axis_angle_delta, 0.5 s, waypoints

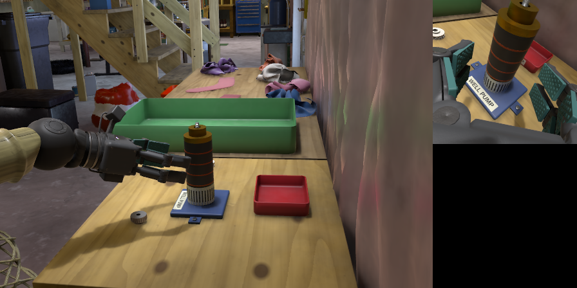R 681 -225 112, 81 47 -35, 50 -87 0, 85. Base. Camera 773 -1020 418, 0 95 -33, 100 -1 -4

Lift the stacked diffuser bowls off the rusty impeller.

position: 1.2 0.7 -0.5; rotation: 0.62 -0.78 0.01 0.1; gripper: 7.7
base: 0.1 0.0 0.0
